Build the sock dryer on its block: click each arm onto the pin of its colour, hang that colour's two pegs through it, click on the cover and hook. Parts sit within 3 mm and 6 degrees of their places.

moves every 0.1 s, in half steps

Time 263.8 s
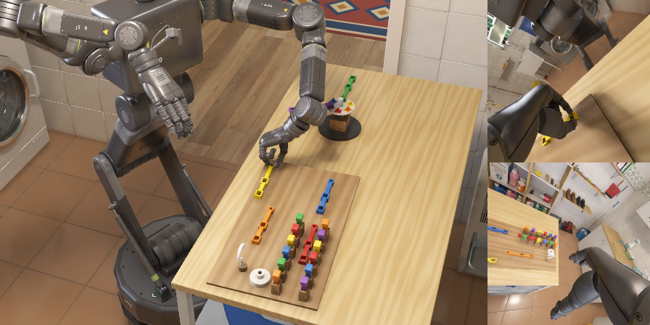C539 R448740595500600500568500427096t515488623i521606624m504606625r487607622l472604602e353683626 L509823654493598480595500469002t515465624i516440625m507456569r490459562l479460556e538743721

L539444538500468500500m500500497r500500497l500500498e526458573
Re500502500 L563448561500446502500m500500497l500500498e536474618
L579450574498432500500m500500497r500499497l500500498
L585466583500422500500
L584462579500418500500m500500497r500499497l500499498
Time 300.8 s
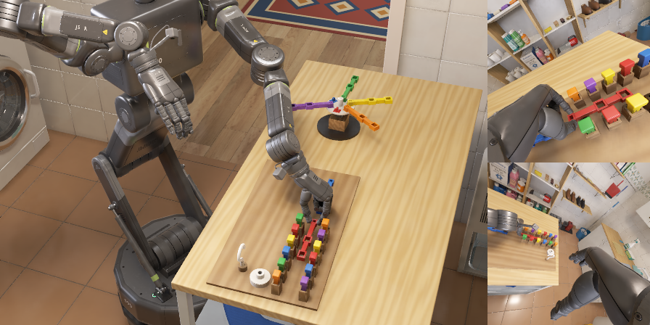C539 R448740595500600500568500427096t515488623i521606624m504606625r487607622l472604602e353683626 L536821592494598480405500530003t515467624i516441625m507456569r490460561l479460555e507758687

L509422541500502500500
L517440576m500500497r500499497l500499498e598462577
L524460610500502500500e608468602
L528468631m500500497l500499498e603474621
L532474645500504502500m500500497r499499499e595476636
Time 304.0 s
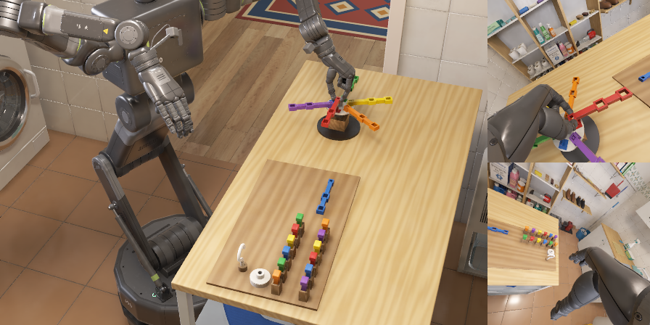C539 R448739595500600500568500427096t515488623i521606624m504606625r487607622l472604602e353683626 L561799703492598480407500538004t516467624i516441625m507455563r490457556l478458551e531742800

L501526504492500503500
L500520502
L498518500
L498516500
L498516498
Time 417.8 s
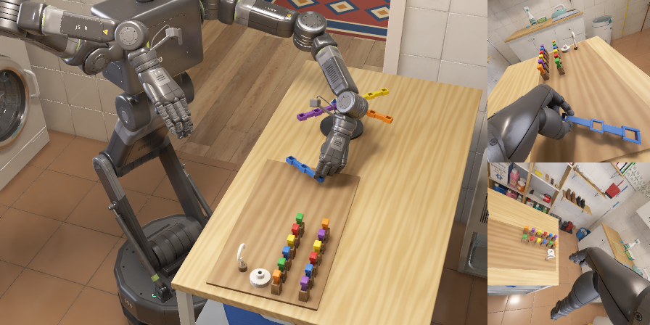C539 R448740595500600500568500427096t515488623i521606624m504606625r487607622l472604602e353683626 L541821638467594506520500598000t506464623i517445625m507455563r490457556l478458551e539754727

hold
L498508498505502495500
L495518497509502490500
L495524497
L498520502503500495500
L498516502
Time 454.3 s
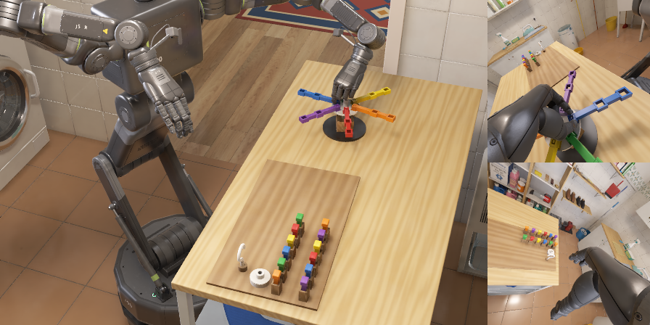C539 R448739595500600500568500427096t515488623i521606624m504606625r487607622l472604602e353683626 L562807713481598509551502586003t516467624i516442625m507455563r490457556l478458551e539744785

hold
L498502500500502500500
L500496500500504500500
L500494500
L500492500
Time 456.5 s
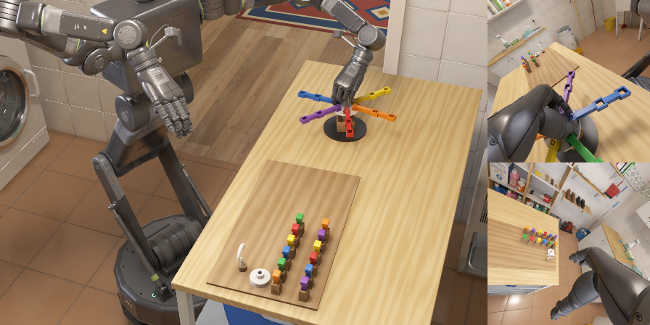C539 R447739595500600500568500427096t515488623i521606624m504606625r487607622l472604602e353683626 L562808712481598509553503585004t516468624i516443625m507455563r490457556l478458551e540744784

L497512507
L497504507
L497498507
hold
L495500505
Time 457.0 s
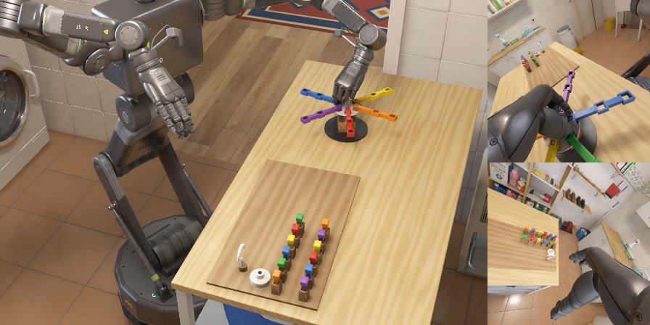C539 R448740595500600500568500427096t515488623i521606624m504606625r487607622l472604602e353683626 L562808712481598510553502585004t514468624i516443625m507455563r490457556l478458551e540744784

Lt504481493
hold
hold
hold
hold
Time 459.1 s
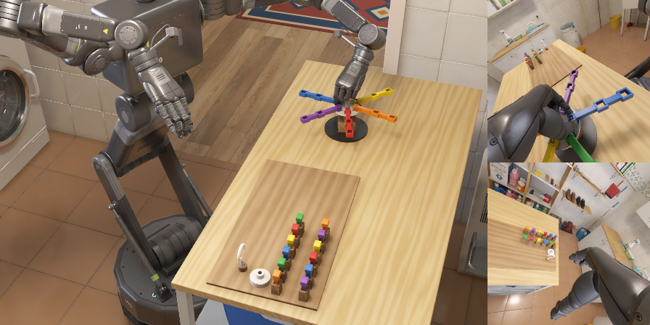C539 R448739595500600500568500427096t515488623i521606624m504606625r487607622l472604602e353683626 L563808712481598509548501587004t516468624i516443625m507455563r490457556l478458551e540744784

L498496500500510500500
L498494498500510500500
L500492500
L498492500
L498494500
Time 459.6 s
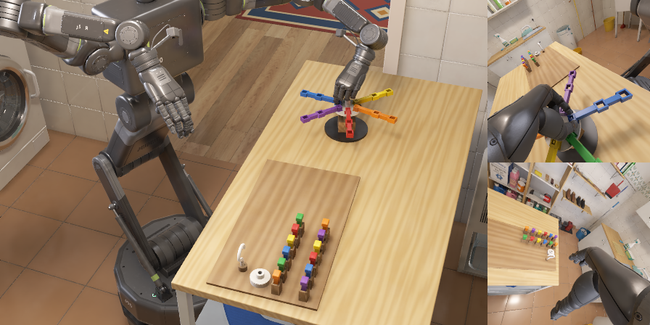C539 R448740595500600500568500427096t515488623i521606624m504606625r487607622l472604602e353683626 L563807712481598510553502585004t516468624i516443625m507455563r490457556l478458551e540744783

L498500500
L498504500
L498508500
L498508500
L498506500
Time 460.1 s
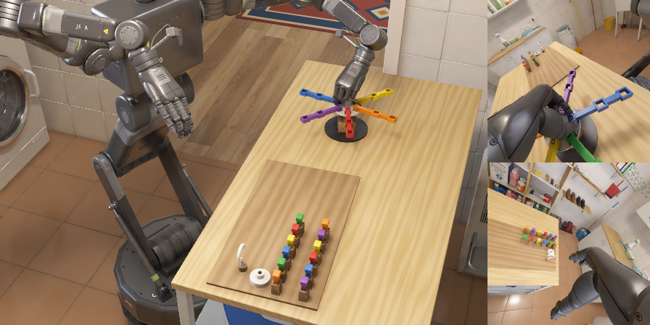C539 R448739595500600500568500427096t515488623i521606624m504606625r487607622l472604602e353683626 L563808712481598510553502585004t516468624i516443625m507455563r490457556l478458551e540744783

L498508500
hold
hold
hold
Lt503472489i505525488
Lt503471488i506527486
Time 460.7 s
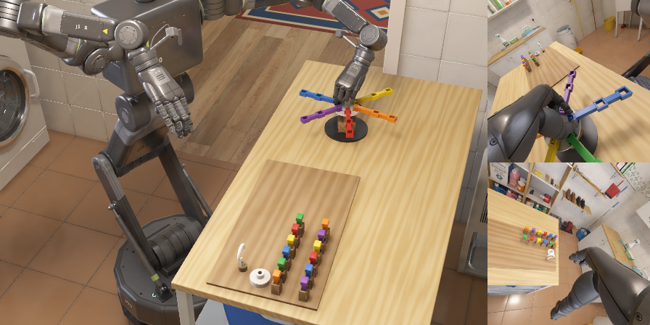C539 R448739595500600500568500427096t515488623i521606624m504606625r487607622l472604602e353683626 L563808712481598510553502585004t517468624i516443625m507455563r490457556l478458551e540744783

Lt503470487
Li506527486
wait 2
L498502500502506500500
L498496500502510500500
L498494498
L498492498500504500500
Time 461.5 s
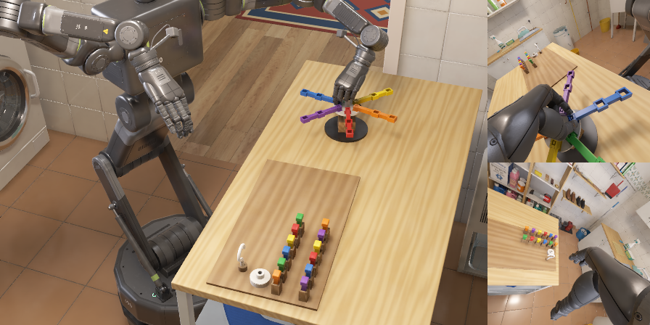C539 R448740595500600500568500427096t515488623i521606624m504606625r487607622l472604602e353683626 L563808712482598511556501583003t516468624i516443625m507455563r490457556l478458551e540744782

hold
hold
L498500500
L498504500
L498508500
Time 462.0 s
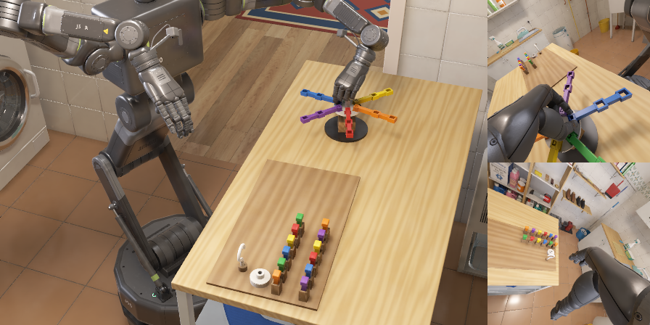C539 R448739595500600500568500427096t515488623i521606624m504606625r487607622l472604602e353683626 L563807712482598511557501582003t516468624i516443625m507455563r490457556l478458551e541744782

L498508500
L498506500
L500508500
hold
hold
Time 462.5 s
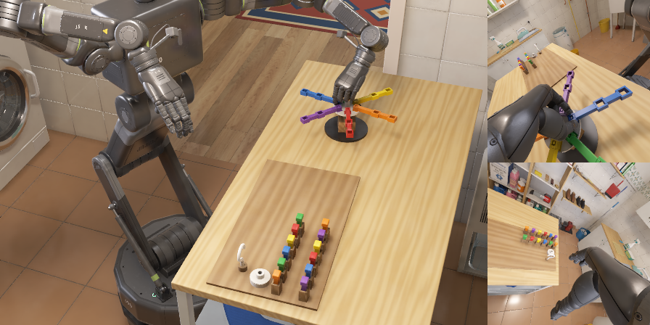C539 R448739595500600500568500427096t515488623i521606624m504606625r487607622l472604602e353683626 L563808712482598511557502582003t517468624i516443625m507455563r490457556l478458551e541745781

L500522502
L500536502
L500540502
L500538502
L502534502t501470487
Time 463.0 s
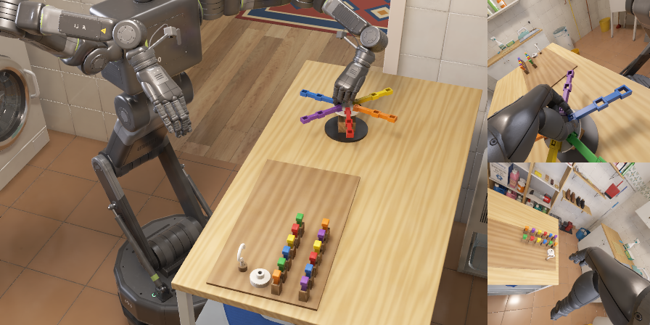C539 R447739596500600500568500427096t515488623i521606624m504606625r487607622l472604602e353683626 L563809712482598510556502583003t518468624i516444624m507455563r490457556l478458551e541745781

L502526502
L504512501e502496498
L504500501t501470488
L504498501
hold
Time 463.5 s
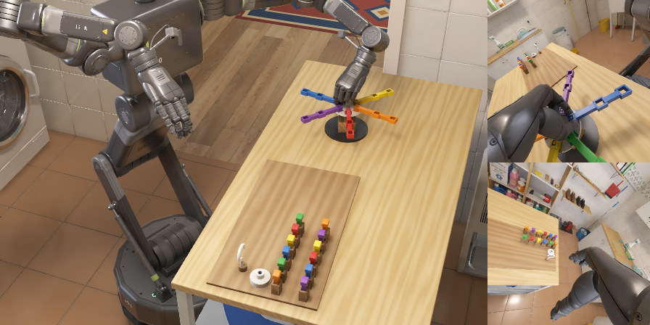C539 R448740595500600500568500427096t515488623i521606624m504606625r487607622l472604602e353683626 L563808712482598511557501582004t517468624i516444624m507455563r490457556l478458551e541744781

hold
hold
L500498500t501484495i503514495
L500496498t501500500i500501500
L500492498t500501500i500499500
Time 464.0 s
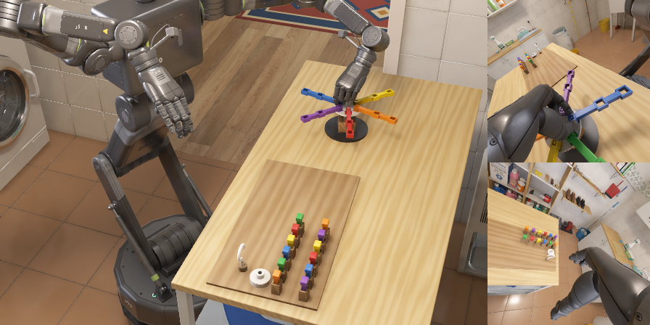C539 R448739595500600500568500427096t515488623i521606624m504606625r487607622l472604602e353683626 L564808712482598511557501582005t517469624i517443625m507455563r490457556l478458551e541744781

L498488498t500501500i499499500
L498476500t500501499i499498499
L498462500t500502499i499498499
L498446500t499505500i499493500m500501504r500500503l500501503
L498438500t499503501i499493501r500501504
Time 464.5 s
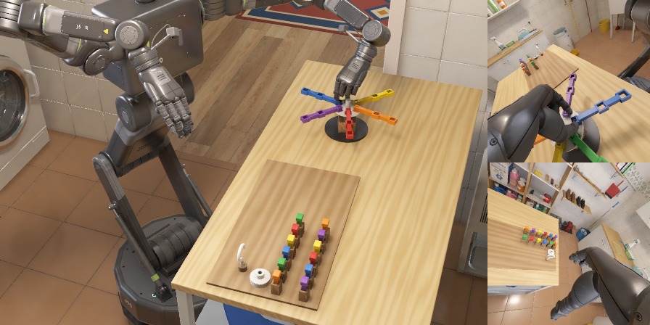C539 R448739595500600500568500427096t515488623i521606624m504606625r487607622l472604602e353683626 L564802712482598511557501582011t517473624i516439624m507456564r490457557l478459551e541743782

L498438500i500494501m500501508r500503505l501502506
L498444500t499500500r500502505l501501503
L498454498i500499500m500499504r500500504l500500502
L498466498m500500502r500499503l500500502
Lm500500502r500500502
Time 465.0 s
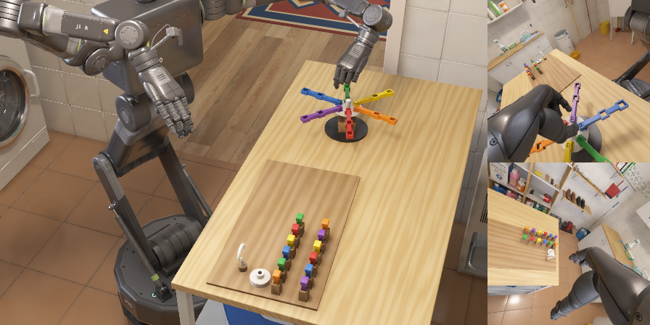C539 R448739595500600500568500427096t515488623i521606624m504606625r487607622l472604602e353683626 L564790712482598511557501582015t515474624i515433625m507456572r490459564l478460557e540740783

L498492500r500500502
Lm499500502l500500502
Lr500500501
Lm500500501l501500501
B501498500
B505491500
B511481500
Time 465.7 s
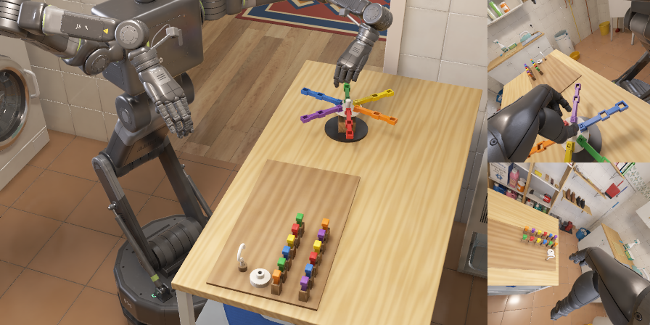C539 R448739595500600500568500427096t515488623i521606624m504606625r487607622l472604602e353683625 L563789711481598511557502582015t515474624i515433625m507457574r490459566l479461559e540740782

B518470500
B523461500
B528452500
B531447500
B534443500
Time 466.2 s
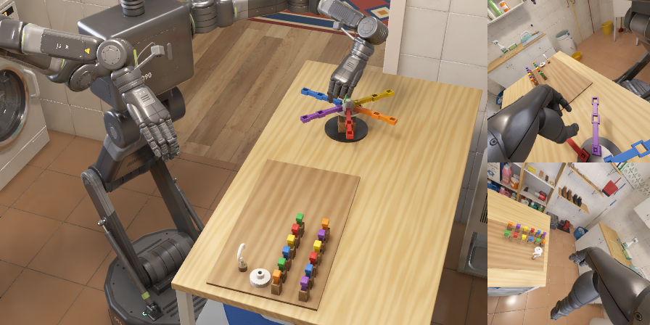C539 R441740574500600500568500427096t515488623i521606624m504606625r487607622l472604602e345684601 L557789690482598511557501582015t515474624i515433625m507457574r490459566l479461559e533740758

B535441500
B535441501
B534442501
B532446500
B529451500
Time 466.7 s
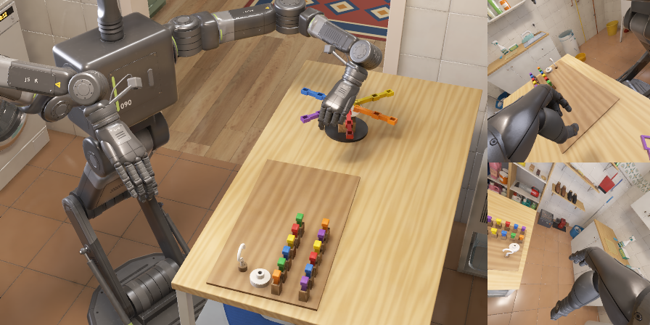C539 R432740540500600500568500427096t515488623i521606624m504606625r487607622l472604602e336683568 L547789657482598511557501582015t515474624i515433625m507457574r490459566l479461559e523740725

B524459500
B519467500
B513477500
B507488500
hold
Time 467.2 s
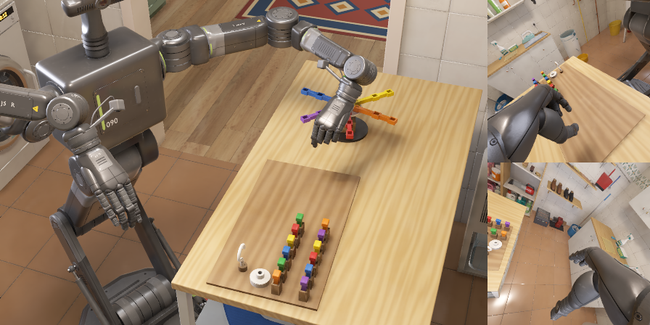C539 R425740520500600501568501427096t515488623i521606624m504606625r487607622l472604602e331683552 L541789636482598512557501582015t515474624i515433625m507457574r490459566l479461559e518740709

hold
hold
hold
hold
hold
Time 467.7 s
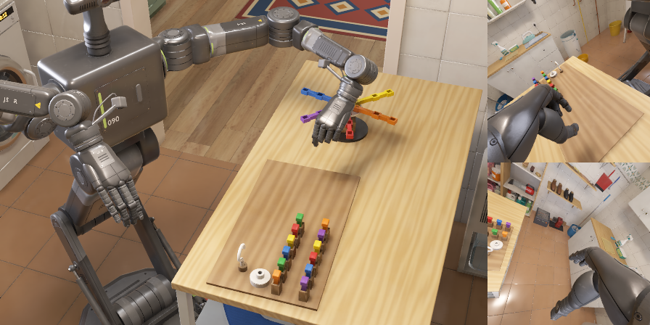C539 R426739521500600500568500427096t515488623i521606624m504606625r487607622l472604602e331683552 L542789638481598511557501582015t515474624i515433625m507457574r490459566l479461559e518740708

hold
hold
hold
L498480500t500502500i500498500
L495464493500496500500
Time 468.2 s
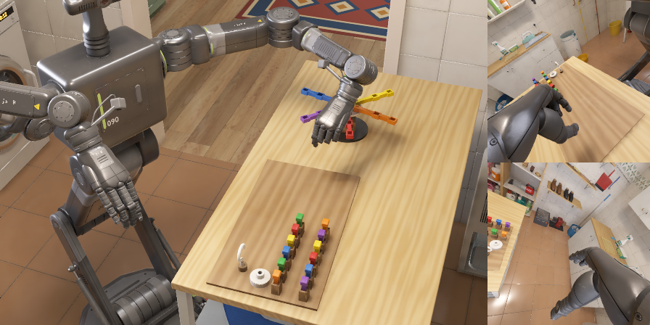C539 R426739521500600500568500427096t515488623i521606624m504606625r487607622l472604602e331683551 L542789637481598511557501582015t515475624i515432625m507457574r490459566l479461559e518740708

L489464467500482498500
L478484441499462496500
L471508422499442492500
L470524416498428490500
L470530416498420490500
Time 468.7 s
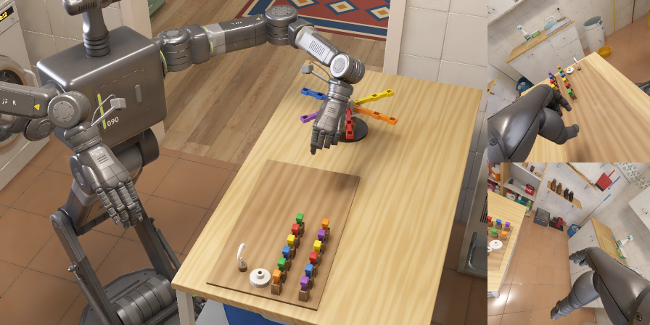C539 R426740521500600500568500427096t515488623i521606624m504606625r487607622l472604602e331683551 L538786626483598506533500594018t515476624i515431625m507457574r490459566l479461559e517739711

L471530420498420490500
L472528426498424490500e503492495
L472524430498430490500e511490478
L475524433501432492500e516490461
Re498504500 L475524433501430494500e521504442
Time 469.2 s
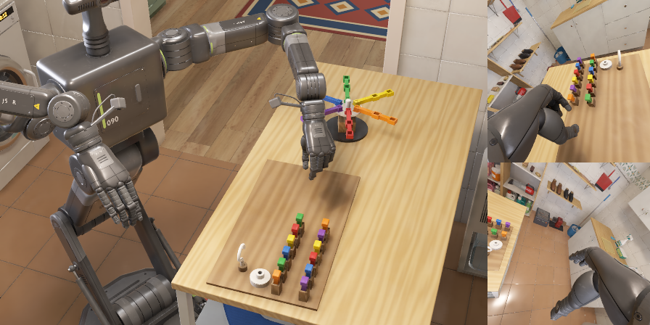C539 R426740521500600500568500427096t515488623i521606624m504606625r487607622l472604602e331683551 L531794607490599497468499595018t515476624i515431625m507457574r490459566l479461559e518738708

L474526429503428493500e523514421
L473526423503424491500e527514390
L474528417505422491500
L474530413505422493500
L475532419505430495500
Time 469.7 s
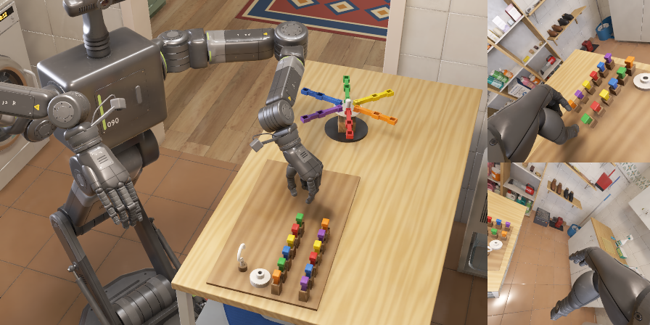C539 R426740521500600500568500427096t515488623i521606624m504606625r487607622l472604602e331684552 L526801589497600497420500560018t515476624i515431625m507457574r490459566l479461559e523741683

L476536431506442497500
L484536452506458497500
L490534473502474498500
L494528491
L498516500500496500500
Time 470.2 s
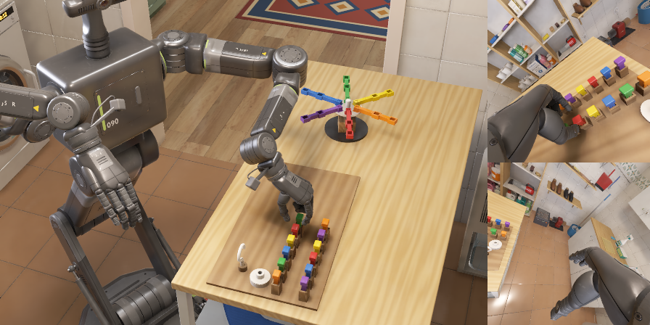C539 R426740520500600500568500427096t515488623i521606624m504606625r487607622l472604602e331684552 L522809578500600499405500532018t515476624i515431625m507457574r490459566l479461559e521746662

hold
hold
hold
hold
hold
L501498504
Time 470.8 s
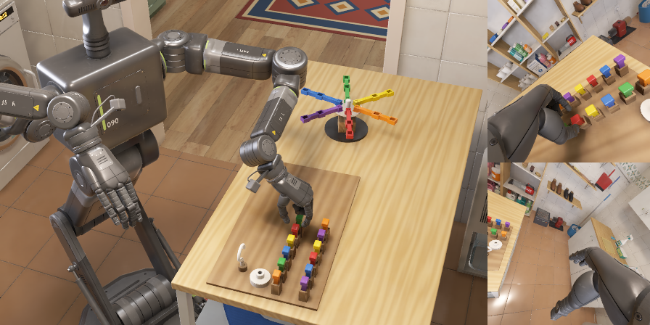C539 R426740520500600500568500427096t515488623i521606624m504606625r487607622l472604602e331684552 L522810578500600500405500532018t515476624i515431625m507457574r490459566l479461559e521747661

hold
hold
hold
L498510502t500498500i500501500
L496522503500500502500t500495500i500505500
L496526503
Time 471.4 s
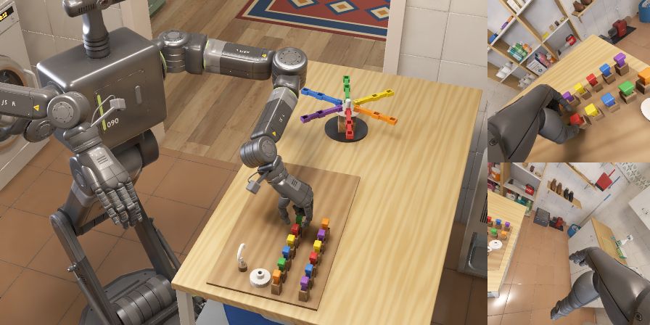C539 R426740520500600500568500427096t515488623i521606624m504606625r487607622l472604602e331684552 L522812578499600500405499532015t515474624i515432625m507457574r490459566l479461559e521748661

L498518502t500496500i500505500
Lt500496500i500505500
Lt500496500i500505500
Li500505500
L498494502
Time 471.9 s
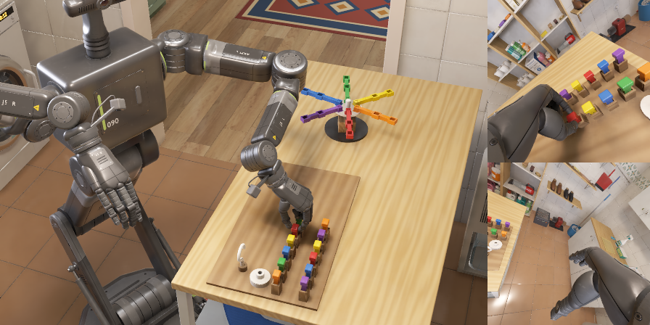C539 R426740520500600500568500427096t515488623i521606624m504606625r487607622l472604602e331684552 L522814578499600500405499532006t515469624i515439626m507457574r490459566l479461559e521749661

L498476502t500496499i501505499e500486498
L500456502t501491497i502509496m500500497r500500497l500500498e503472506
L501428504t501487496i502512495e503462508
L505416515500498500500m500500497r500500497l501500497e505462517
Re500502500 L518410548498496500500t501487496m500500497r500500497e511458553
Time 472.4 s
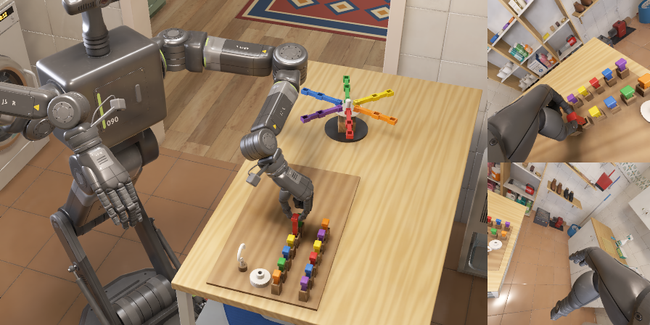C539 R426740520500600500568500427096t515488623i521606624m504606625r487607622l472604602e331683551 L522803579499600500405499532004t515468624i516441625m507457571r490459563l479461557e521743663

L536422585500494500500m500500497l501500498e513464589
Re500500502 L550444619500492500500m500500497r500500497l500500498e510474624
Re501494504 L559458634500492500500e500484638
L562478644500492500500t501488497m500500497r500499497l500500498e492496645
L562482644500490500500e475500644
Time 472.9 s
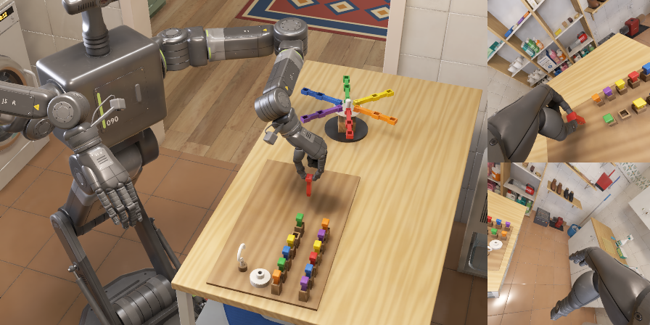C539 R426740521500600500568500427096t515488623i521606624m504606625r487607622l472604602e331683552 L534791604499600499404499526004t515468624i516441625m507456567r490459559l479460554e523737690

L560482640500490500500i502512496m500500497r500499497l500499498e465500642
L559482638502490500500
L560482640502490500500m500499498r500499498
L562482642500488500500t501488496m500499498l500499499
L560482642500488500500
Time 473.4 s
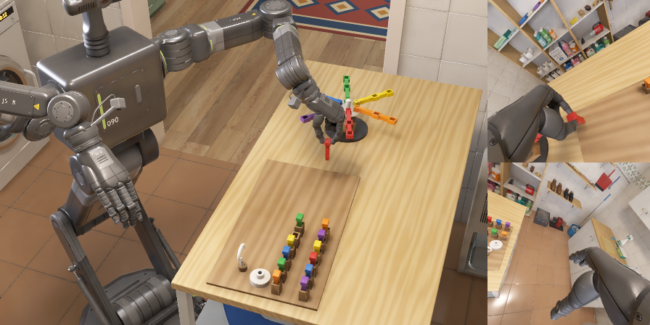C539 R426739521500600500568500427096t515488623i521606624m504606625r487607622l472604602e331683552 L548787637499600499402499518005t515468624i516441625m507455564r490458556l478459552e512739721

L559482638500488498500
L559484634502490498500
L558484628502490498500
L552484617502492500500
L545486602500494500500e454510540
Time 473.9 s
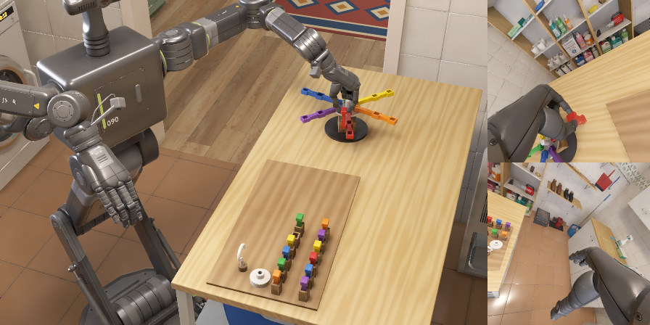C539 R426739521500600500568500427096t515488623i521606624m504606625r487607622l472604602e331683552 L562784669500600499400500510005t516467624i516441625m507455563r490458556l478459551e497741740

L536494585500496500500e464510528
L529504568500496498500e471510521
L519516543
L512524524
L505518507
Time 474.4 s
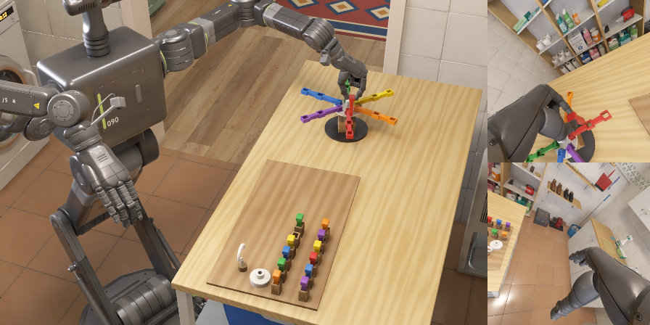C539 R426739521500600500568500427096t515488623i521606624m504606625r487607622l472604602e331683552 L569786684500600499400501507005t516467624i516441625m507455563r490458556l478459551e491742745

L500508500
hold
L497498496
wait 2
L499498496
L499498494
L499498492
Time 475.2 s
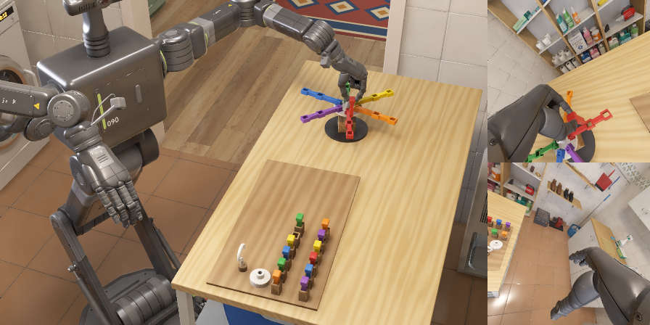C539 R426739521500600500568500427096t515488623i521606624m504606625r487607622l472604602e331683552 L569787684501600499400501507005t516467624i516441625m507455563r490458556l478459551e491742745

hold
hold
hold
L495506495501500504500
L493516493501502506500
L495522495
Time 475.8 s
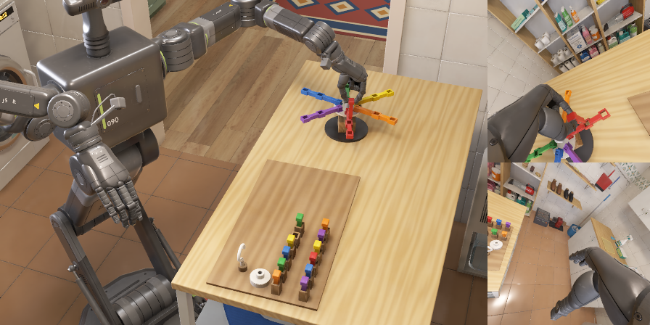C539 R426739521500600500568500427096t515488623i521606624m504606625r487607622l472604602e331683552 L568788683499600499400499508005t516467624i516441625m507455563r490458556l478459551e492742744

L497522496
L500526498
L497530496
L500540498
L500546498
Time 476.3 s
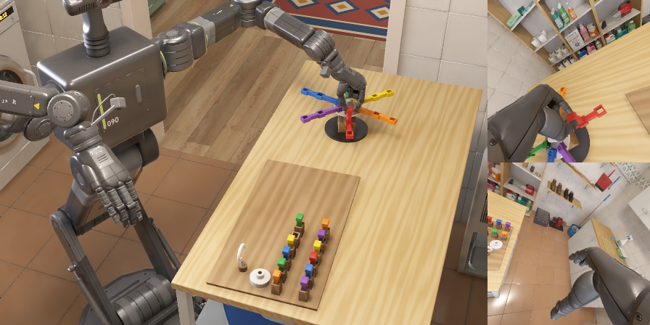C539 R426739521500600500568500427096t515488623i521606624m504606625r487607622l472604602e331683552 L568795683498600499400498508005t516467624i516441625m507455563r490458556l478459551e492742744

L500546498
L498540498
L500528498
L500518498
hold
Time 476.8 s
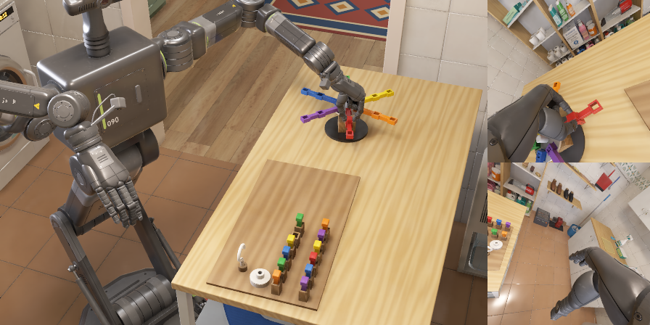C539 R426739521500600500568500427096t515488623i521606624m504606625r487607622l472604602e331683552 L568804683498600499400498508005t516467624i516441625m507455563r490458556l478459551e493741743

hold
hold
Lt501491497i502509497r499499500
L500494498t500497499i500503499r500499500
L500492498t500501500i500499500r500501500
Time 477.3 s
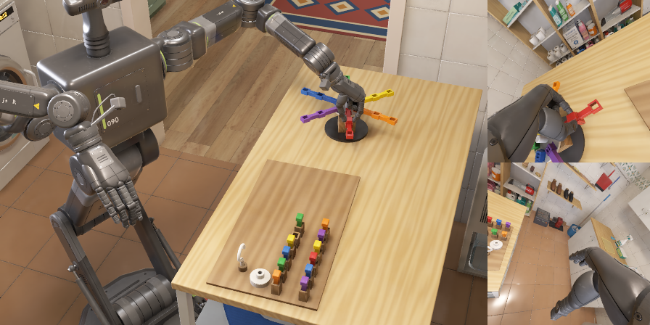C539 R426739521500600500568500427096t515488623i521606624m504606625r487607622l472604602e331683552 L568804683498600499400498508006t515468624i516440625m507455563r490457556l478459551e493741743

L500486498t500501500r500501500
L497474496t500502500i500498500
L496460488t500502500
L488458463t500505500i499494500m500500502r500500501l500501501
L481466432500502500500t500505500i499493500r500502503l501502503
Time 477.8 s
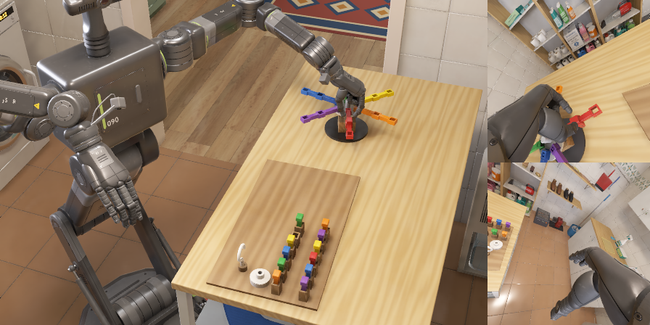C539 R426739521500600500568500427096t515488623i521606624m504606625r487607622l472604602e331683552 L567798679498600499400498508012t515473624i515435625m507455564r490458557l478459552e493741743

L473482399500504500500m500501507r500501506l501502505
L468496378502506500500t500502500i500497500m500501504r500501504
L463506362502508500500m499499505r500500503
L460510355500508500500m499499504r500500502l500500502e572496419
L460508353500508500500r500500502e572492407
